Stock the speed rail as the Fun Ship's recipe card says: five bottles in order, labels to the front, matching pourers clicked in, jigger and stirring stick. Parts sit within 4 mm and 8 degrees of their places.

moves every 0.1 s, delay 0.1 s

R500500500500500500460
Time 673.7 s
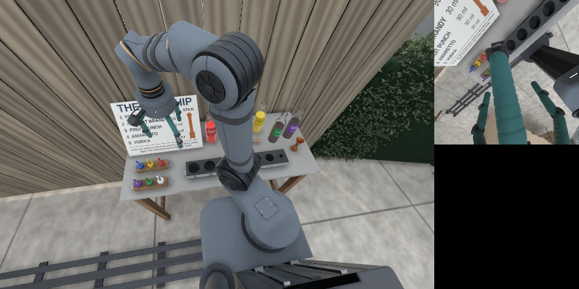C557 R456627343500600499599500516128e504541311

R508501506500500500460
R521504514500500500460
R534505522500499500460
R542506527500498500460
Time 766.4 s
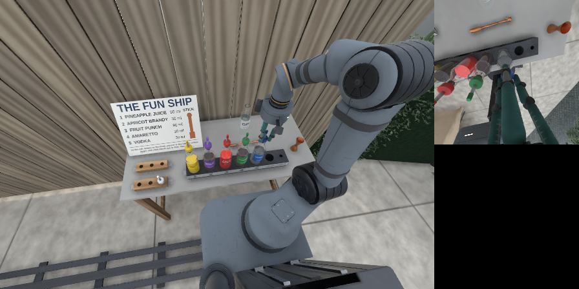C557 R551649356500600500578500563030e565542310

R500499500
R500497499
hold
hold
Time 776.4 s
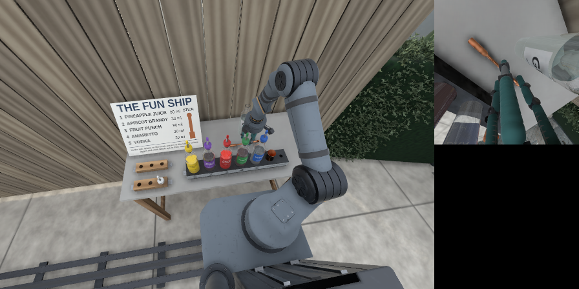C557 R544698389497599512481488597052e554574353

R500502500500500500460
R500510500499500500460
R500518500499500500460
R500520500500500500460
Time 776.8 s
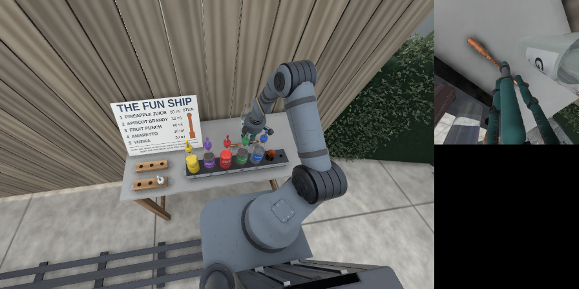C557 R544701389497599511481489597040e553575354

R500517500501500500464
R500509500
hold
R500501500
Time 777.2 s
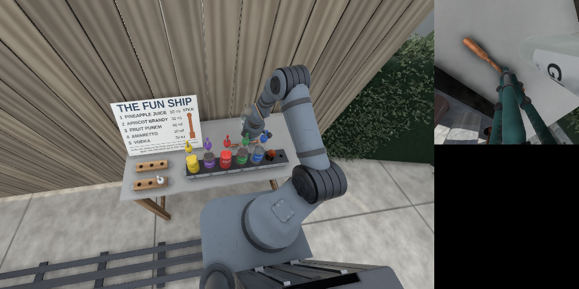C557 R544707390497599512481488597015e553580357

hold
hold
R502485499500501501500
R504468499500504502500
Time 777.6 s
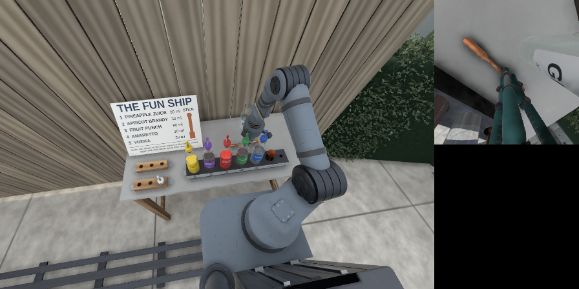C557 R544706389497599512481488597014e553580356

R509455496501512506500
R515452492502521509500
R520456491502526513500
R522464490501528515500
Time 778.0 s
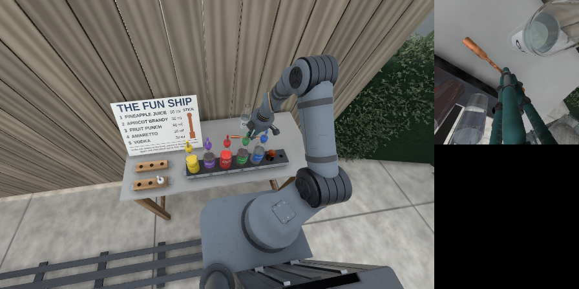C557 R549687387491598516504484599014e560567346

R522472490501529516500
R522476490500529517500
R522478490499529518500
R521480490498528518500
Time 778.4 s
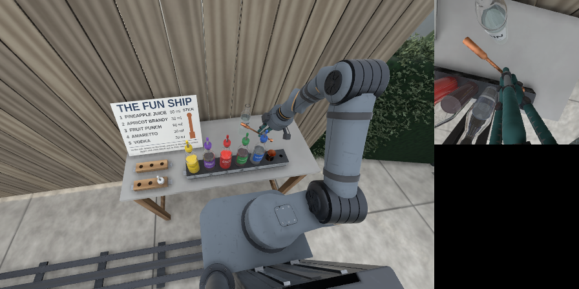C557 R558675383477594524549490587014e574560330

R519484490496527518500
R518486490495526519500
R517488490495526520500e524497485
R516489489494526520500e523496491
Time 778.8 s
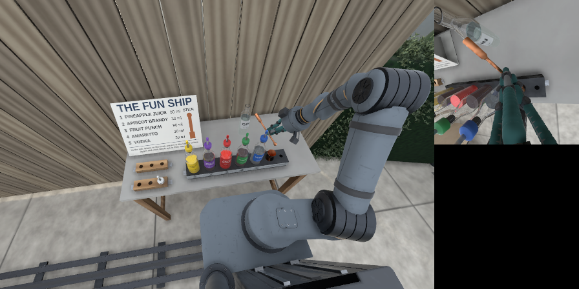C557 R566668379463587531579512560014e585559320

R515492490493524521500e524498495
R513494490492523521500
R512495490491523522500
R512496488490522522500e525507498
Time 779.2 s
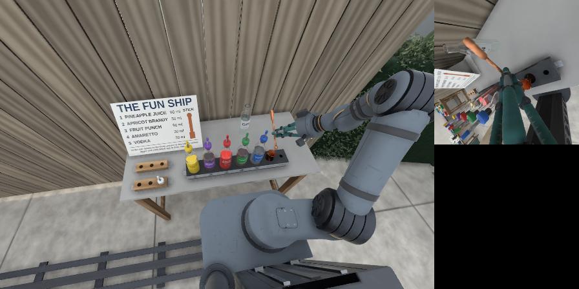C557 R572665374450578538586544525014e595559316

R511498489489521522500e526509502
R509500491488520523500e526513501
R509500491488519523500e526517498
R509499489487518524500
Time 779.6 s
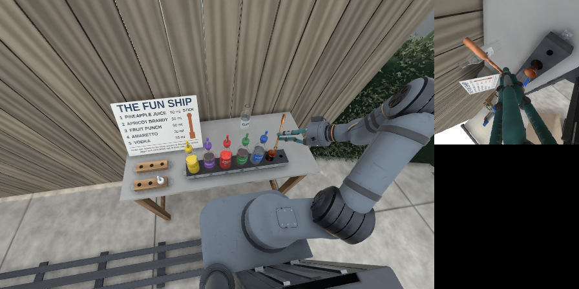C557 R577664370438565544569572490014e606563316

R509499490486517524500
R508500492486516524500
R507500492485515524500
R507499492484514525500
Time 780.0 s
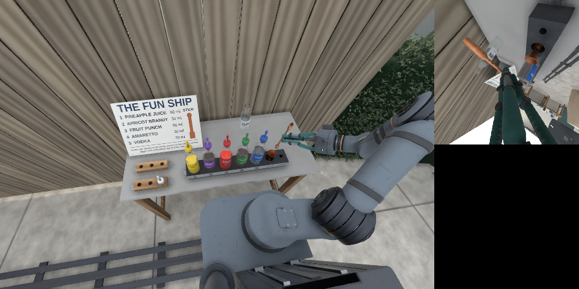C557 R581664366429551548533585459014e617571315

R506499493484512525500
R505500494483511525500
R505500495483510525500
R505499495482509525500
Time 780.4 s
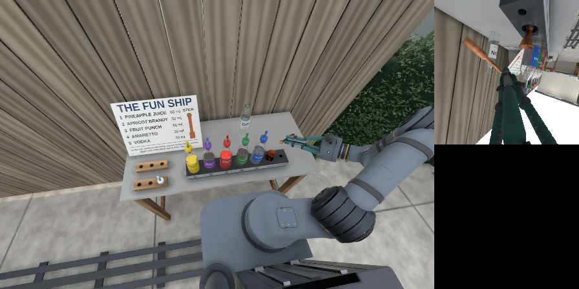C557 R584664363421535551491576435014e627581314

R504499495481508525500
R504499496481507525500
R503500497481505526500
R503501497481504526500
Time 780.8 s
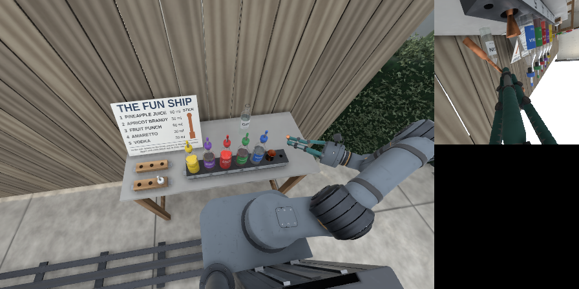C557 R586663361417518552460544420014e634592313

R504502497482503524500
R504504496484502521500
R502507497489500515500
R500509499493500509500
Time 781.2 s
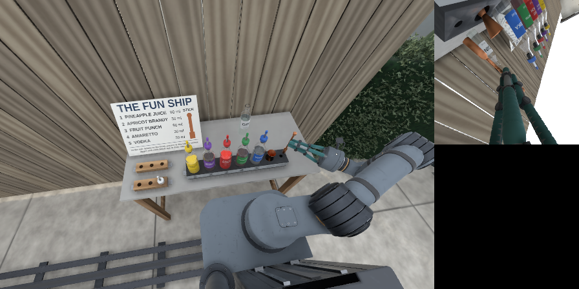C557 R587665360415502552448506415014e638605313

R500507500
hold
hold
R500500500500500500500
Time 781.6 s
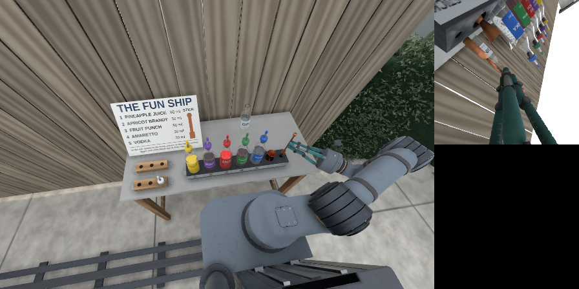C557 R587667360415500552448500415014e638610313

hold
hold
R500503500
R501507500
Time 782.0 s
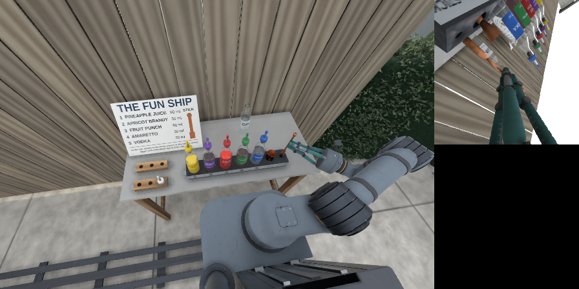C557 R587667360414500552448500414014e638610313

R501510501
R500511501
R500514500
R500518499
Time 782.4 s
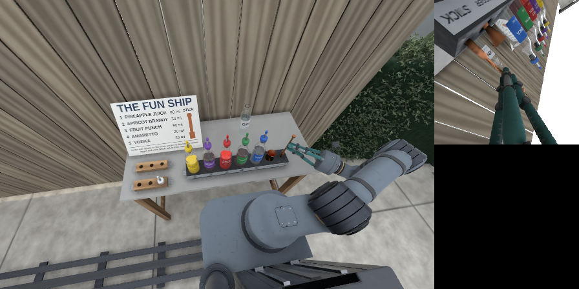C557 R588672360414500552448500414014e638614314

R500520499
R499519500
R500514500
R500508500
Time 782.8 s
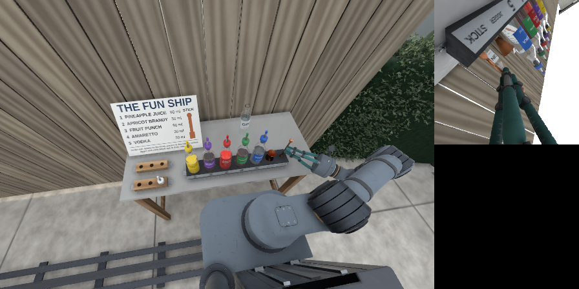C557 R588680360414500552448500414014e638623313

hold
hold
R500501500500500500532
R500500500
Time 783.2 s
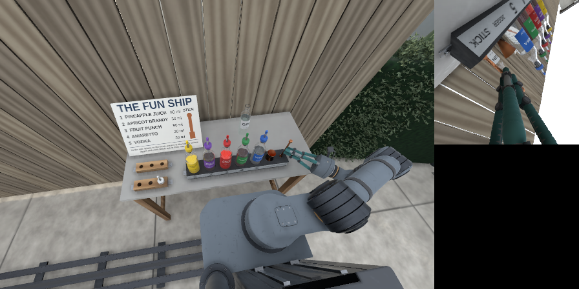C557 R588681360415500552448500415014e638624313

hold
hold
hold
R502499499
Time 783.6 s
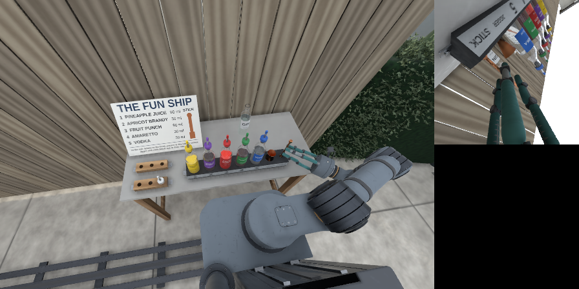C557 R588681360415500552448500415044e638624313

R512498493
R523497486
R530493481
R530489481
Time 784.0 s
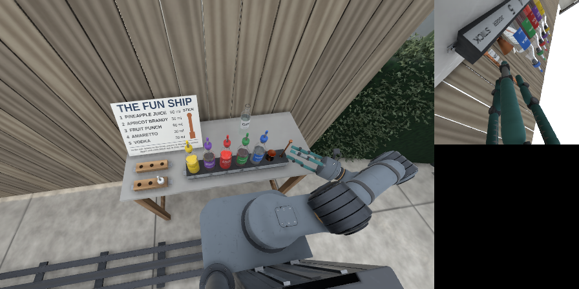C557 R594680356415500552448500415046e639625309

R523489486
R515492491
R507496496
hold
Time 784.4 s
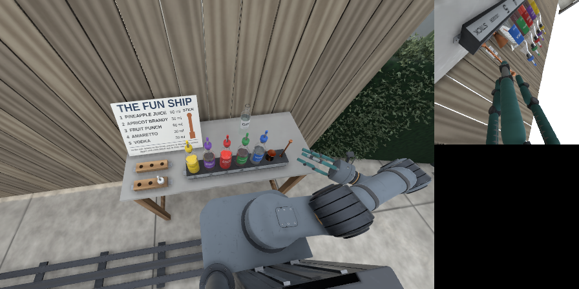C557 R604676350415500552448500415046e643623302

R500500500
hold
hold
hold
